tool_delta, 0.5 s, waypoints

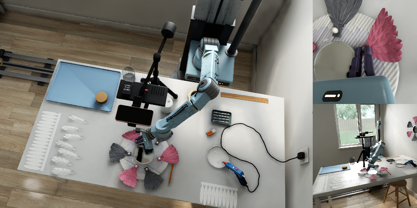R -48 1592 452, -75 64 -19, -24 0 97, 7. Base. Camera 1617, 4 92 40, 100 -4 0

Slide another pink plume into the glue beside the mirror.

R500504500500500500515
